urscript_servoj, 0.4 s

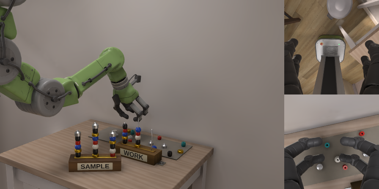R joints 41 -10 50 69 145 96 -109, 458 -563 897, 29 -38 -88, -79 -61 1, 30, tips 18 -23 131, 18 23 130, -18 22 130, -18 -22 130. L joints -29 -12 87 38 120 148 -122, 459 -10 987, 0 0 -100, 0 -100 0, 126, tips 18 74 147, 18 -74 147, -18 -74 147, -18 74 147. Torso joints 742. Base. Camera -658 -377 1253, 96 -18 -23, -18 -98 3
servoj([0.7221, -0.1822, 0.8760, 1.1998, 2.5310, 1.6812, -1.8978]) # right
rq_move(195) # right
set_thumb([0.018, -0.023, 0.131]) # right
set_index([0.018, 0.023, 0.130]) # right
set_middle([-0.018, 0.022, 0.130]) # right
set_ring([-0.018, -0.022, 0.130]) # right
servoj([-0.5005, -0.2181, 1.5215, 0.6665, 2.0858, 2.5896, -2.1258]) # left
rq_move(0) # left
set_thumb([0.018, 0.074, 0.147]) # left
set_index([0.018, -0.074, 0.147]) # left
set_middle([-0.018, -0.074, 0.147]) # left
set_ring([-0.018, 0.074, 0.147]) # left
set_torso([0.742])
set_base([0.000, 0.000, 0.0000])

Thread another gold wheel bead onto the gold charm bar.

servoj([0.7484, -0.0277, 0.7580, 1.0421, 2.8138, 1.5231, -2.2547]) # right
rq_move(197) # right
set_index([0.018, 0.023, 0.131]) # right
servoj([-0.5001, -0.2206, 1.5237, 0.6672, 2.0852, 2.5904, -2.1268]) # left
set_base([0.000, 0.000, -0.0001])
